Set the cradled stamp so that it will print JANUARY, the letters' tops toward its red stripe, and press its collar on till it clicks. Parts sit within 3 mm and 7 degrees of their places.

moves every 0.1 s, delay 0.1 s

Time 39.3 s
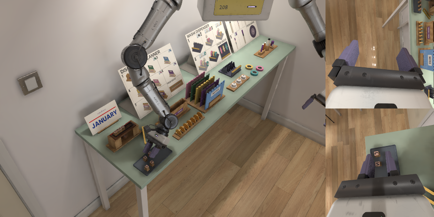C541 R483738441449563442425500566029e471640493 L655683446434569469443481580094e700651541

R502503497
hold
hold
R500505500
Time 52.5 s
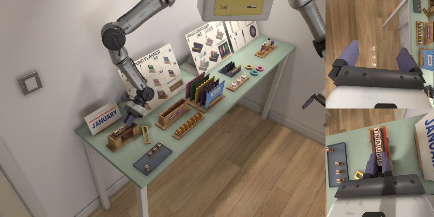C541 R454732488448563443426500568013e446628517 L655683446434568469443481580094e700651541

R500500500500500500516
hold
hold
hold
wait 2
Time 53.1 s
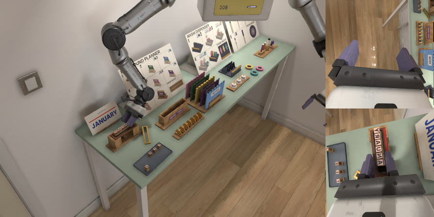C541 R454732488448563443426500568029e446628517 L655683446434568469443481580094e700651541

R500498500
R501492500
R504487496
R509485486
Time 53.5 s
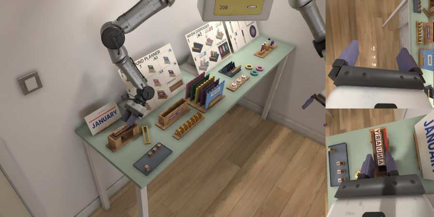C541 R454730488448563443427500568029e445627517 L655683447434568469443481580094e700651541

R514488474
R518496462499499501500
R521503455
R523506452500499500500e518512475
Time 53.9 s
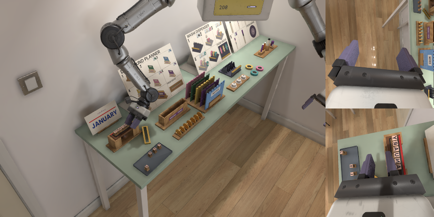C541 R461727475448563442426500567029e446625513 L654683447434568469443481580094e700651541

R522507451500499500500e520511473
R521507451e522512475
R521509453499499500500e524513477
R521513454499498500500e529516477
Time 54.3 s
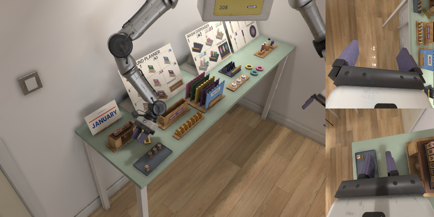C541 R470730454448562441425500566029e455631503 L655683447434568469443481580094e700651541

R520516458e531517478
R516518466
R512517474
R508513482
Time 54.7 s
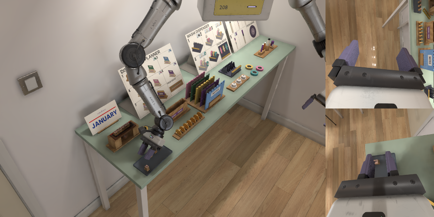C541 R478737437449562440424501565029e468638494 L655683446434568469443481580094e700651541

R505508489
R502503496
R501501500
hold
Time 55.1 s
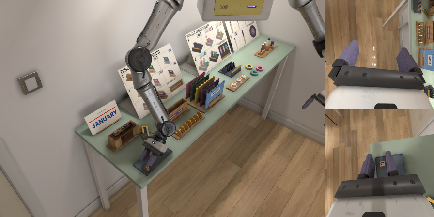C541 R480740433449562440424501565029e474641491 L655683446434568469443481580094e700651541

R500500500
R500502500
R499508500
R500513500
R501515500
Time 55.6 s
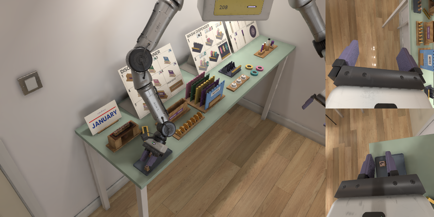C541 R480741433449562440424501565029e475643491 L655683446434568469443481580094e700651541

R501514500
R500511501
R499507501
R500503500
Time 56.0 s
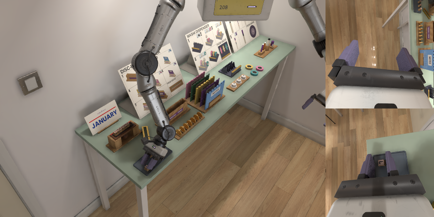C541 R480747433449562440424501565029e481647492 L655683447434568469443481580094e700651541

hold
hold
R499500500500500501471
hold
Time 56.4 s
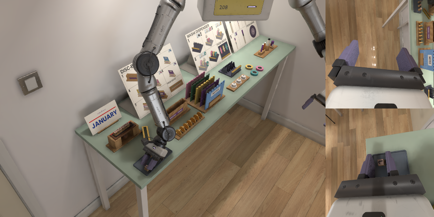C541 R480748433449562440424501565029e481647492 L655683446434568469443481580094e700651541

hold
hold
hold
hold
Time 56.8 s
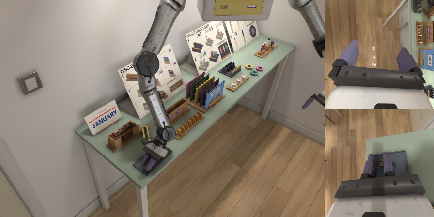C541 R480748433449562440424500565015e482648492 L655683446434568469443481580094e700651541

hold
hold
R500497500
R500490500
R499481502
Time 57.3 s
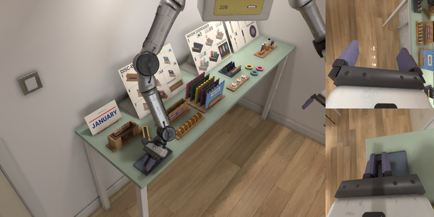C541 R480748433449562440424500565013e481647492 L655683447434568469443481580094e700651541

R497473507
R494470517
R489471530e463476511
R485476540500501500500e465478516
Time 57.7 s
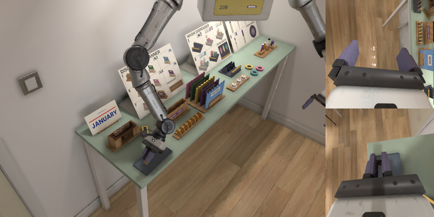C541 R479737436449562440424500565013e470640493 L655683446434568469443481580094e700651541

R483484547e469483521
R483489550500501500500e474487524
R482491551500501500500e476488525
R482491550500502500500e479488524
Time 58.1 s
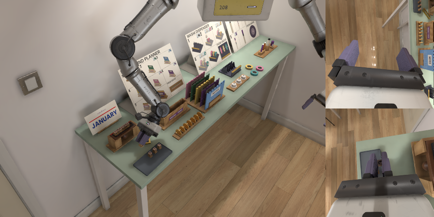C541 R472729456448562441425500566013e456632502 L655683447434568469443481580094e700651541

R482491550e481489523
R483492550500501500500
R482494548
R483499542
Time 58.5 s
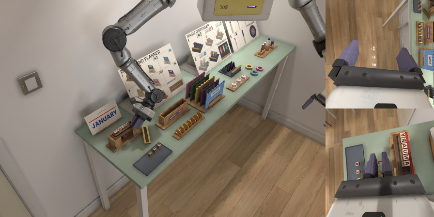C541 R464725477447562442426500567013e447626512 L655683446434568469443481580094e700651541

R485507531
R489512518
R493512506
R497508500
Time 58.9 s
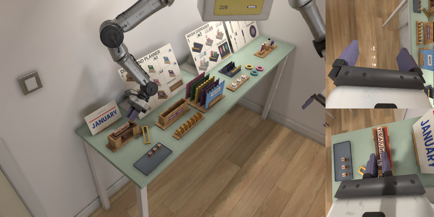C541 R458727491447562442426500567013e444626518 L655683447434568469443481580094e700651541

hold
R500501500
hold
hold
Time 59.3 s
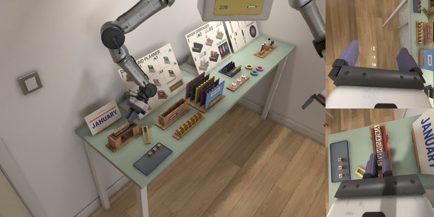C541 R457729491447562442426500568013e445627518 L655683446434568469443481580094e700651541

R500501499
R499503499
R499504498
R499505499
R500505500
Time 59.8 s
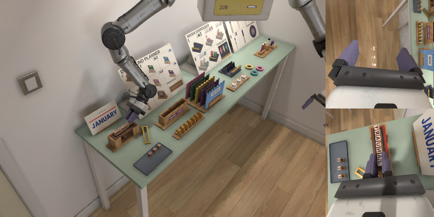C541 R456730491447562442426500568013e446628518 L655683447434568469443481580094e700651541

R500505500
R500504500
hold
R500501500
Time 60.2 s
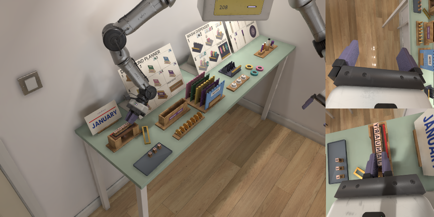C541 R456732491447562442426500568013e447629518 L655683446434568469443481580094e700651541

hold
hold
R500500500
hold
hold
hold
R500500500500500500516
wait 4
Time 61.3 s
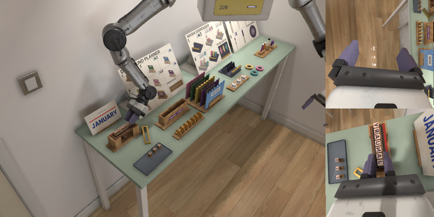C541 R456732491447562442426500568025e447629518 L655683446434568469443481580094e700651541

hold
R501499500500500500515
R502494500
R503489500
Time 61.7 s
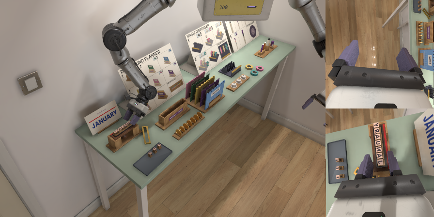C541 R457732491447562442426500568042e447629518 L655683446434568469443481580094e700651541

R506487497501497499500
R510488493503493498500
R514492490505489496500
R515496488506486495500
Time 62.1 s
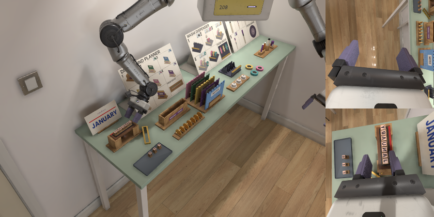C541 R460726489453565440422500562044e444625518 L655683446434568469443481580094e700651541

R515500487506485496500
R515501486507484496500
R515502487508484496500
R515502487507485496500
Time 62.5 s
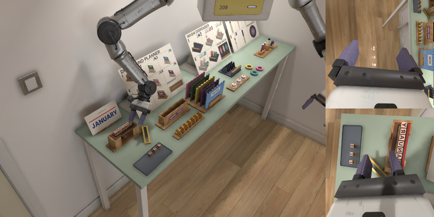C541 R467726483471574439410500543044e442621516 L655683447434568469443481580094e700651541

R516503487507485497500
R515504487508484497500
R514505487508484498500
R513507488508485498500e504497486
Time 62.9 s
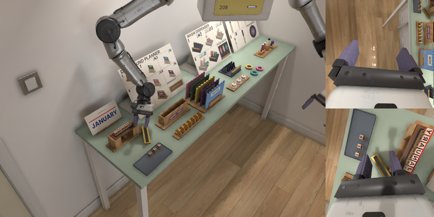C541 R473728477488581443402500520044e442618513 L655683447434568469443481580094e700651541

R513511490508485499500e507500483
R511513491508485500500
R509516494508485500500
R506517496508486500500
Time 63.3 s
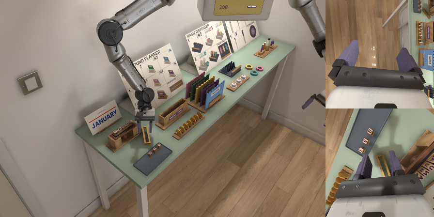C541 R479733473501588452400500498044e445618507 L655683446434568469443481580094e700651541

R505520498506489500500
R504520497504493500500
R503519499
R501514499
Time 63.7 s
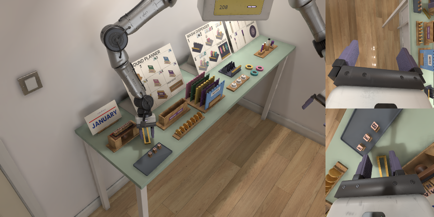C541 R481741472508591460401501483044e449622502 L655683447434569469443481580094e700651541

R500508500
hold
hold
hold
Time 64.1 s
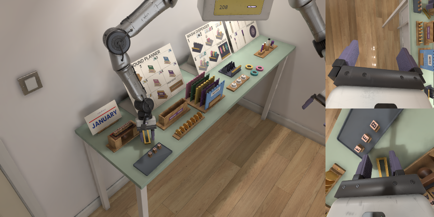C541 R481744472507591460401501483044e452625501 L655683446434568469443481580094e700651541

R500504500
R500508500
R501512501500499500500
R501514501
R501513501
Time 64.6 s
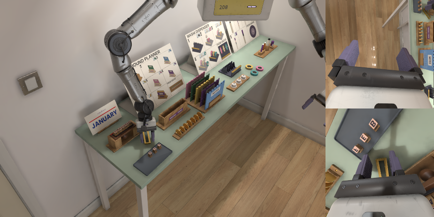C541 R481748472508591460401501483044e453628502 L655683447434568469443481580094e700651541

R501511500
R500508500
R499505500
hold
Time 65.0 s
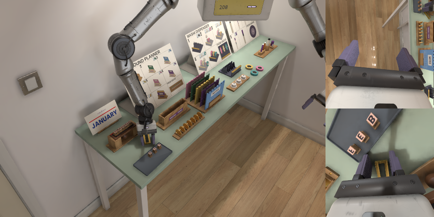C541 R481752472508591460402501483044e456632503 L655683447434568469443481580094e700651541

hold
hold
R500500500500500500460
R500500500500500500460
R500500500500500500460
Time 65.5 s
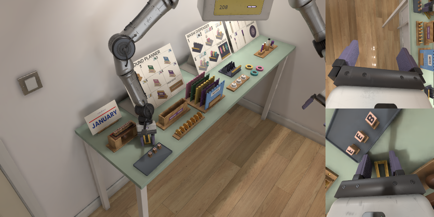C541 R481753472508591460402501483044e456633503 L655683446434568469443481580094e700651541

R500500500500500500462
hold
hold
R499500499500503500500
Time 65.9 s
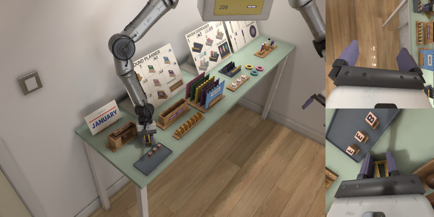C541 R481753472508591460402501483031e456633503 L655683446434568469443481580094e700651541

R496500498500507500500
R494499496500511500500
R491499495500514500500
R490500495500516500500
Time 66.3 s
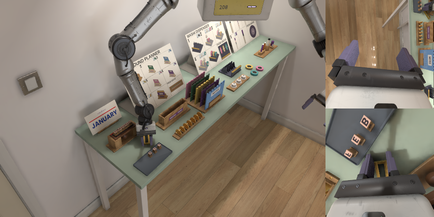C541 R480753471504591459400501492031e456633503 L655683447434568469443481580094e700651541

R490500495500517500500
R490500495500518500500
R490499495500518500500
R490500495500517501500
